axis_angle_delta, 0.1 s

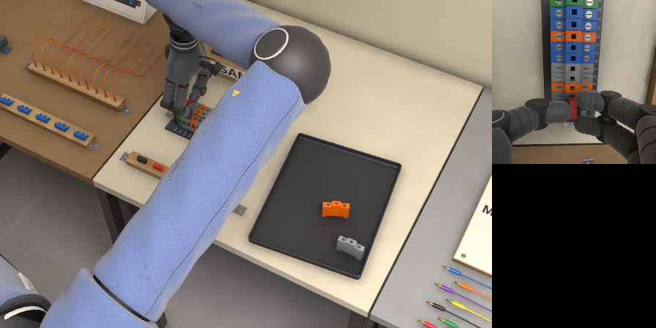R 701 214 887, -5 -3 -100, -97 -25 6, 3, tips 0 -15 158, 15 11 160, -15 11 160. Base. Camera 27 -706 2181, 40 44 -80, 72 -69 -2

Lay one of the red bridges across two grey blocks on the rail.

position: 0.1 0.0 -0.4; gripper: 0.0; thumb: 0.0 0.5 -0.3; index: 0.0 -0.5 -0.2; middle: 0.0 -0.5 -0.2
base: 0.0 0.0 0.0
